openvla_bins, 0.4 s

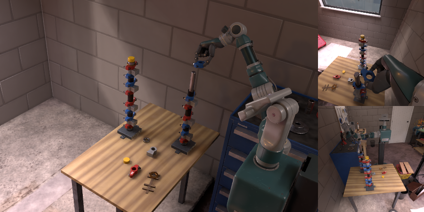R 200 -208 1654, -37 92 16, -78 -40 48, 17, tips 15 24 124, 15 68 125, 7 45 63, -11 43 56, -22 41 50. Base. Camera 1248, 6 -82 -57

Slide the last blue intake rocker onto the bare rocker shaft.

113 138 115 128 128 128 5 128 128 128 128 128 128 128 128 128 128 128 128 128 128 128 128 128 128
